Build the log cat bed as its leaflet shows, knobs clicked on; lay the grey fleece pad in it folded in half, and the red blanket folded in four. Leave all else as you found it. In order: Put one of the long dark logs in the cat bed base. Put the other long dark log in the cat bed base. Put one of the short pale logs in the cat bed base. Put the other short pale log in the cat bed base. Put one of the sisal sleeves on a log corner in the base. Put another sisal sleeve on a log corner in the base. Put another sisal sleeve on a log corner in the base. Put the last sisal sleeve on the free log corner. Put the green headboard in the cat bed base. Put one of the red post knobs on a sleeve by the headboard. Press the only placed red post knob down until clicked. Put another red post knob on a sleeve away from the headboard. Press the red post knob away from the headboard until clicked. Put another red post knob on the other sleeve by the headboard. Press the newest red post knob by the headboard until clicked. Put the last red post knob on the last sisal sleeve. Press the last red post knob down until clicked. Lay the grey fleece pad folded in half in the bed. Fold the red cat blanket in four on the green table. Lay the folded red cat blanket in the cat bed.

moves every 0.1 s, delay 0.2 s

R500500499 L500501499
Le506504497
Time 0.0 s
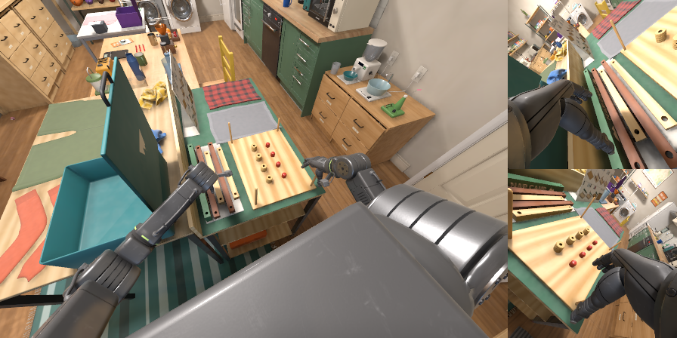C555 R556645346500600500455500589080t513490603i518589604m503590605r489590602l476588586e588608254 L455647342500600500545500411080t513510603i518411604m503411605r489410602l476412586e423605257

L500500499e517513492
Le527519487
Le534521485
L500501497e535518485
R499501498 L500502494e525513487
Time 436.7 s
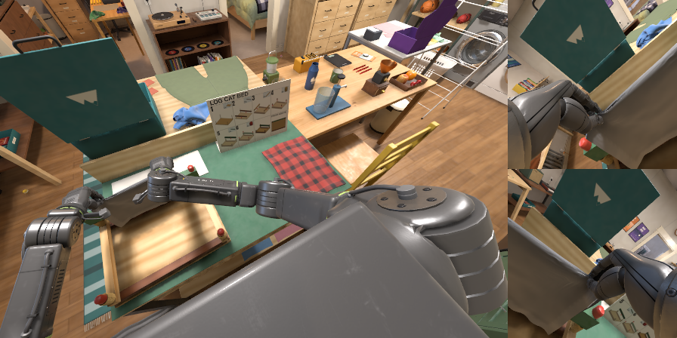C555 R419632342484594530454466582000t513541599i514556606m503553606r489545602l477546592e514604302 L374631316484594530546534418001t514471604i519456606m505458606r490461602l477460592e403606209

R502513501 L501513500
R503513498 L502512497
R504512495 L503512495
R505510493 L505510493
R506508492 L506508492
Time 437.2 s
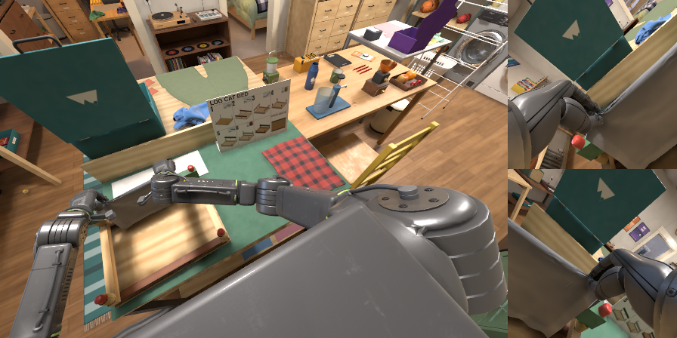C555 R419637342484594530454466582000t513541599i514556606m503553606r489545602l477546592e514603303 L374637317484594530546534418001t514471604i519456606m505458606r490461602l477460592e405608210

R507507491 L507506491
R508505491 L507505490
R508505490 L507505489
R508505489 L507505489
R507505489 L507505489
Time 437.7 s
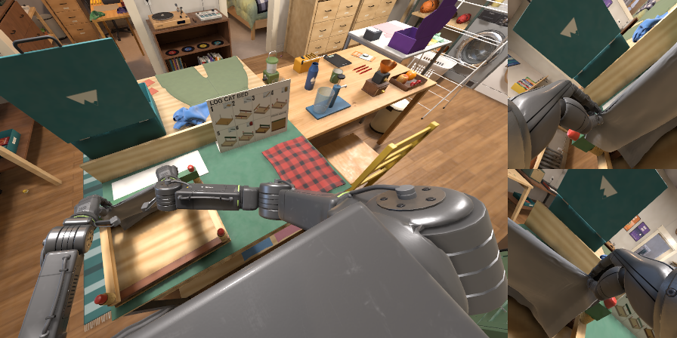C555 R421641339484594530454466582000t513541599i514556606m503553606r489545602l477546592e515605301 L375641314483594530546535418001t514471604i519456606m505458606r490461602l477460592e407609207

R507505490 L507505490
R507507489 L507507489
R508508489 L507508489
R508509489 L508509488
R509510489 L508509488
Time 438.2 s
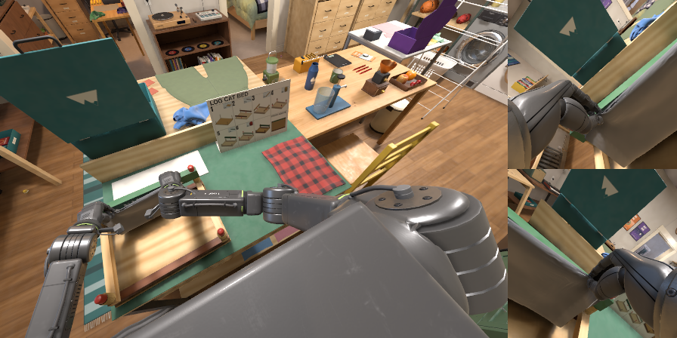C555 R423644335484594530454466582000t513541599i514556606m503553606r489545602l477546592e518608300 L378644309483594530546534418001t514471604i519456606m505458606r490461602l477460592e409610203

R508511488 L508510488
R508511488e505504497 L507510488
R508511489 L507511488
R508510490 L507510489
R506508491 L506509491
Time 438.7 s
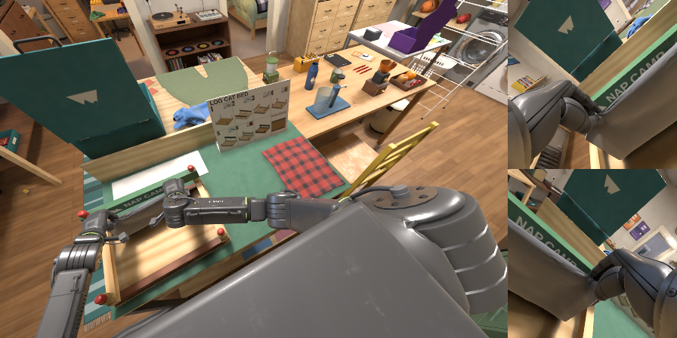C555 R426649330484594530454466582000t513541599i514556606m503553606r489545602l477546592e520610297 L381648305484594530546534418001t514471604i519456606m505458606r490461602l477460592e412611198

R505506493 L505506493
hold
hold
hold
hold
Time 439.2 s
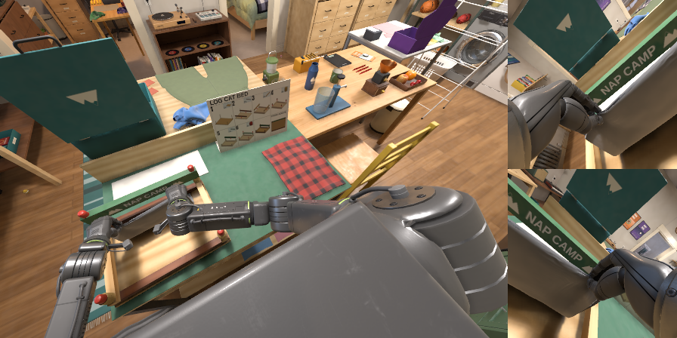C555 R428652327484594530454465582000t513541599i514556606m503553606r489545602l477546592e522611296 L382652301484594530546534418001t514471604i519456606m505458606r490461602l477460592e415611195

hold
hold
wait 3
R503501498 L502501498
R504503496 L503503496
R505505493 L505505493
